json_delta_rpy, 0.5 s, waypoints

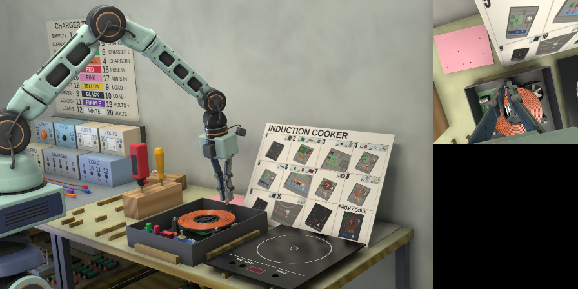R 534 -256 94, 12 0 -99, 0 -100 0, 8. Base. Camera -723 -1419 613, 71 67 -21, 67 -74 -7

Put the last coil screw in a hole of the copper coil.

{"arm": {"position": {"x": -1.6, "y": -4.5, "z": -11.6}, "rotation": {"roll": -0.2, "pitch": -0.2, "yaw": -0.4}, "grip": 0.00}}
